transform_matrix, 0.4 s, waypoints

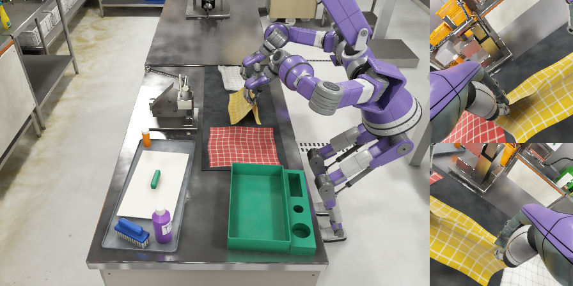R 526 -77 108, 1 0 -100, 100 -1 1, 0, tips 16 43 122, 21 57 124, 4 57 124, -13 55 122. L 528 98 109, 1 0 -100, -100 2 -1, 0, tips 16 -41 125, 21 -54 125, 4 -50 126, -12 -47 122. Base. Camera 699 1427 958, -1 -77 -63, -100 0 0
right matrix: 0.010 1.000 0.006 0.526 1.000 -0.010 0.002 -0.077 0.002 0.006 -1.000 0.108; gripper: 0.000; thumb: 0.016 0.043 0.122; index: 0.021 0.057 0.124; middle: 0.004 0.057 0.124; ring: -0.013 0.055 0.122
left matrix: -0.017 -1.000 0.009 0.528 -1.000 0.017 -0.001 0.098 0.001 -0.009 -1.000 0.109; gripper: 0.000; thumb: 0.016 -0.041 0.125; index: 0.021 -0.054 0.125; middle: 0.004 -0.050 0.126; ring: -0.012 -0.047 0.122
base: 0.000 0.000 0.000

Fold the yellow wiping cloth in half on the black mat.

right matrix: 0.010 1.000 -0.001 0.476 1.000 -0.010 0.000 -0.076 0.000 -0.001 -1.000 0.166; gripper: 0.001; thumb: 0.016 0.045 0.121; index: 0.021 0.055 0.123; middle: 0.004 0.057 0.123
left matrix: -0.017 -1.000 0.003 0.478 -1.000 0.017 0.000 0.099 0.000 -0.003 -1.000 0.167; thumb: 0.017 -0.053 0.120; index: 0.020 -0.048 0.124; middle: 0.004 -0.047 0.124
